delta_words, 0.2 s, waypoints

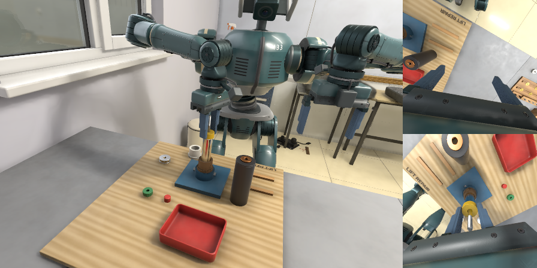R 39 278 568, 0 100 0, -65 0 -76, 33. L 325 226 506, 0 100 0, 100 0 -10, 110. Base. Camera 456, 3 45 89, 100 -7 0

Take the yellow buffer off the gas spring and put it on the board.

R up 4 tipaway 0 close 33 L right 0 B501501500
